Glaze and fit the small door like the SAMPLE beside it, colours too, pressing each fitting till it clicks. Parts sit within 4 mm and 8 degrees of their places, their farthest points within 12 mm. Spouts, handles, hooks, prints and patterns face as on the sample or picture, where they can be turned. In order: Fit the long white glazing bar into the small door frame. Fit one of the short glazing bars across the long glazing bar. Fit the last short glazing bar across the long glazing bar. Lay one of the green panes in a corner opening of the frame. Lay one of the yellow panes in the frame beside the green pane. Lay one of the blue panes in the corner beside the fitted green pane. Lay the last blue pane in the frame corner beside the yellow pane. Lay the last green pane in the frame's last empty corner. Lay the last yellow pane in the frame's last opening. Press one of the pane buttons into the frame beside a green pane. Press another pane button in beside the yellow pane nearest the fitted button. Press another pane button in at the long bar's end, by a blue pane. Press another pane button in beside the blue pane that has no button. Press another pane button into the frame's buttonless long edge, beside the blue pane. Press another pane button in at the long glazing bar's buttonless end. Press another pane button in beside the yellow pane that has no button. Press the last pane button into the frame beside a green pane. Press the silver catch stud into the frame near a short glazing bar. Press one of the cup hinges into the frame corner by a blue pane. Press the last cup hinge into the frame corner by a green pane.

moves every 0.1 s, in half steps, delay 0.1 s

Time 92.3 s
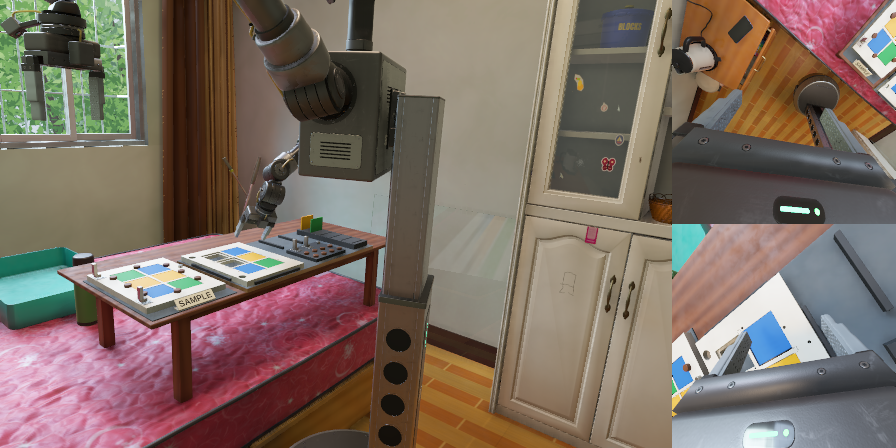C514 R427620676457584534587528541098e491522694 L387510453500600500529500596110e445431429

R562486574469564532500
R559486574468564533500
R561486573468564533500
R562486574468562533500
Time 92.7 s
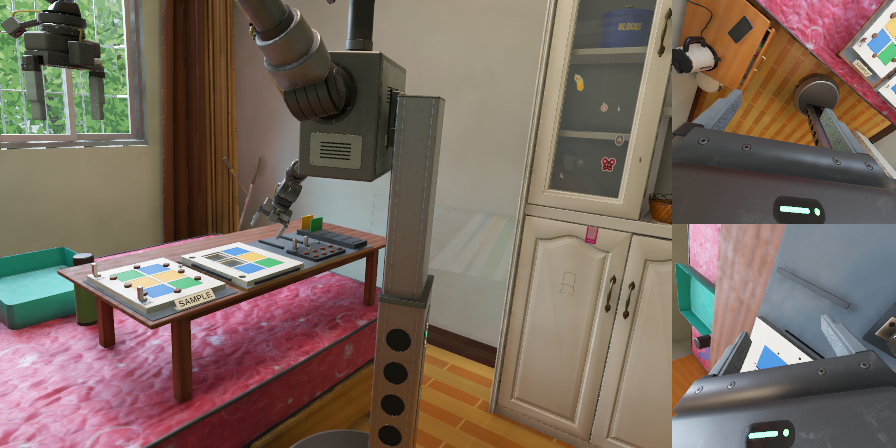C514 R439617690454581536585552493098e511519701 L387510452500600500529500596110e445431429

R562486574468562533500
R561488573467562535500
R559488574465562536500
R559486574465560533500
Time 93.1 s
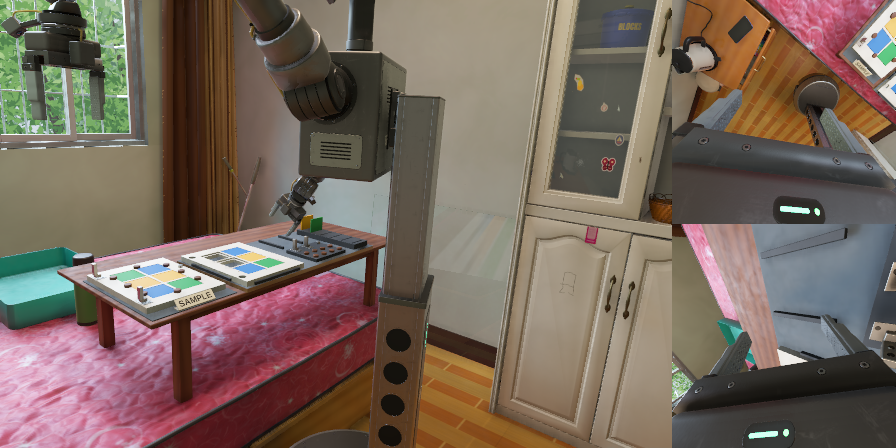C514 R451615705451578538558562447098e528514703 L387510453500600500529500596110e445431429

R562486574465560533500
R562486574464560535500
R562488574465560536500
R561486573465558536500
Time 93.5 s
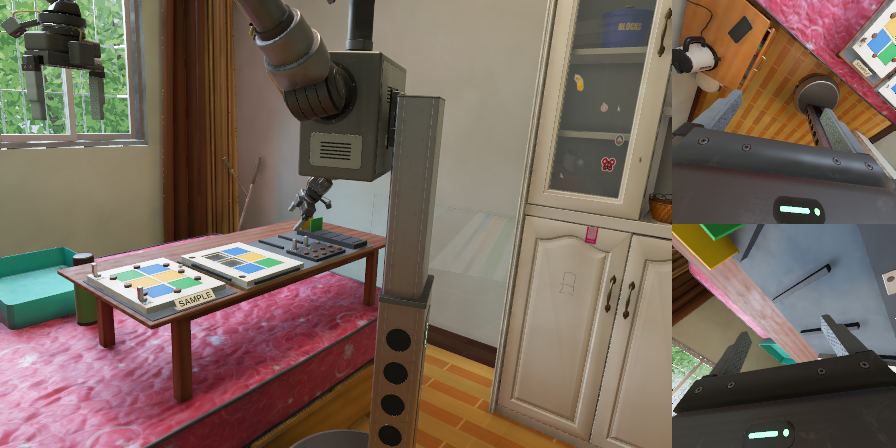C514 R464612719449576540515554417098e539508704 L387510453500600500529500596110e445431429

R562486574464560537500
R561486573462558536500
R561488573461558537500
R561488573462556536500
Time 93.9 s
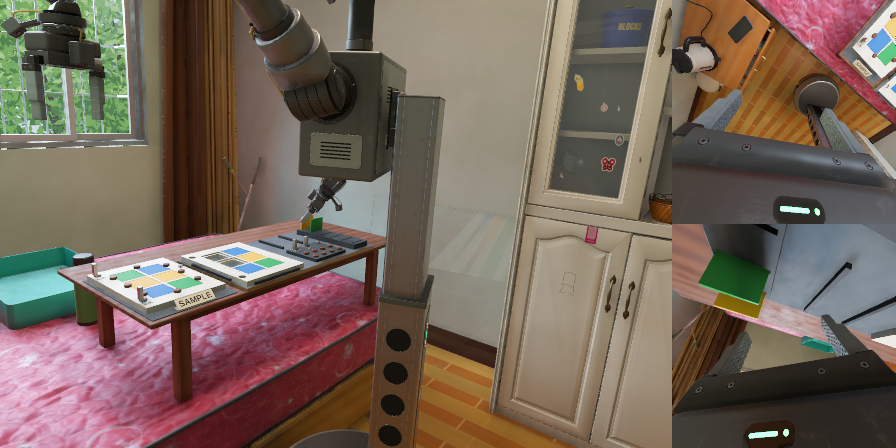C514 R476609734446573542468529410098e546503703 L387510453500600500529500596110e445431429

R556494566465552533500
R548500557471544530500
R532520536481530520500
R516534518490516510500
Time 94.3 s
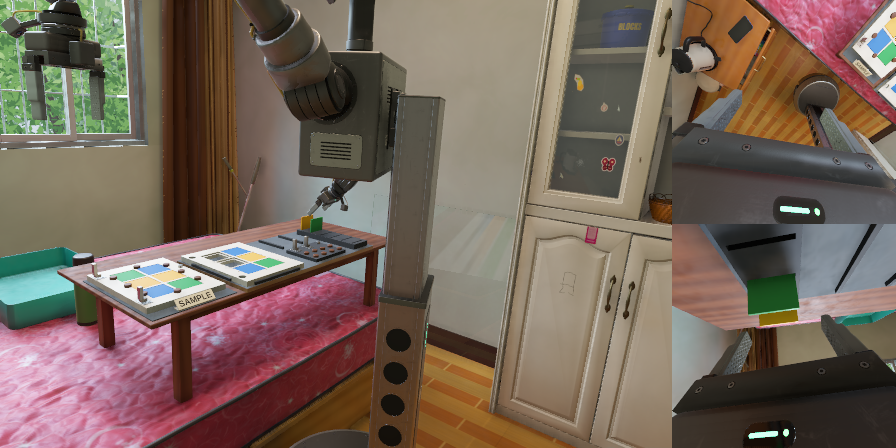C514 R485609745445571544440502420098e548503703 L387510453500600500529500596110e445431429

R504530504
hold
R501502501500500500500
R501500499
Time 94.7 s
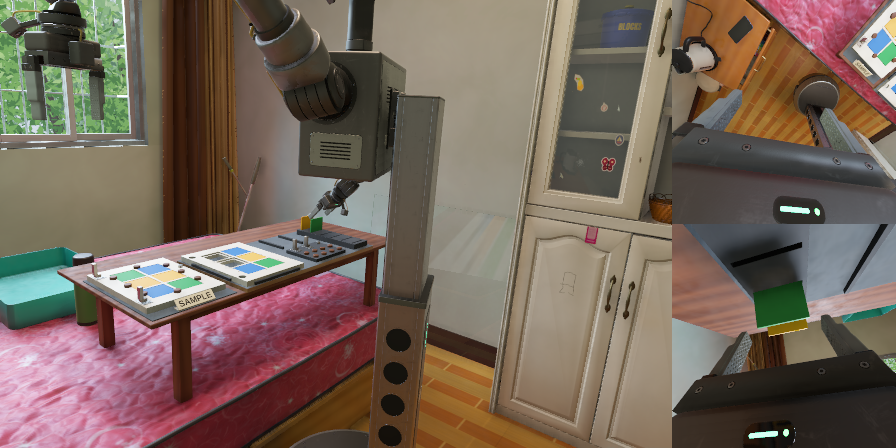C514 R486613746445571544438500422098e546506703 L387510453500600500529500596110e445431429

hold
hold
hold
hold
hold
